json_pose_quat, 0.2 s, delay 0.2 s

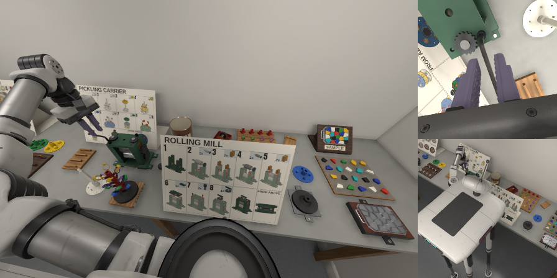R 579 504 1096, -1 -8 -100, -98 21 0, 18. Base. Head 9 46. Camera 250 12 1457, 69 10 -72, 15 -99 0
{"arm": {"position": [0.579, 0.504, 1.096], "rotation": [0.031, 0.629, -0.777, 0.028], "gripper": 0.018}, "base": [0.000, 0.000, 0.000], "head": [0.149, 0.798]}

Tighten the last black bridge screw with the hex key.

{"arm": {"position": [0.581, 0.504, 1.077], "rotation": [0.028, 0.658, -0.752, 0.026]}, "head": [0.147, 0.798]}
